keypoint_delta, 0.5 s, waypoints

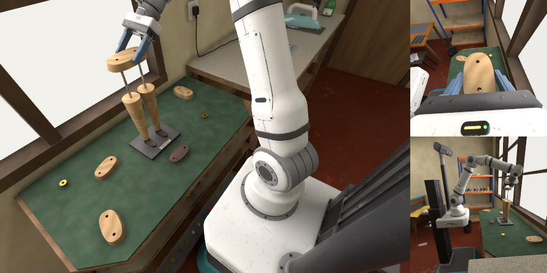R -242 285 591, -47 61 -63, -81 0 59, 72. Base. Camera 1443, -2 75 66, 100 2 0

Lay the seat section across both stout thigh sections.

R500577500494499504506499495
